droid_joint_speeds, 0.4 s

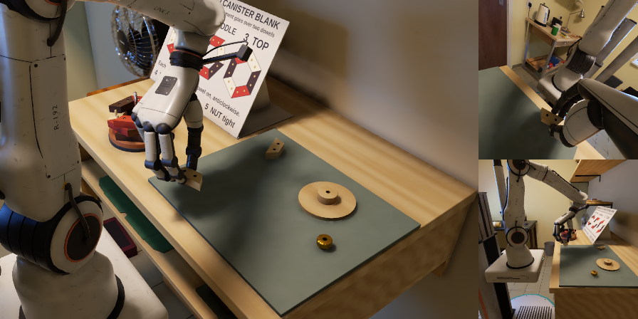R joints -26 2 117 -44 122 150, 338 88 88, 5 -16 -99, -95 -30 0, 21, tips 21 45 176, 33 88 178, 9 88 177, -14 58 84, -30 58 76. Torso joints 428. Base. Camera -53 -600 661, 50 65 -57, 80 -60 2

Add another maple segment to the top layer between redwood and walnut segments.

[-0.34, 0.00, -0.10, -0.29, 0.09, -0.39, 0.95, 0.000, 0.000, 0.000, 0.000, 0.000, 0.000, 0.000, 0.000, 0.000, -0.002, 0.002, -0.008, -0.002, 0.003, -0.009, 0.000, 0.000, 0.000, 0.000]
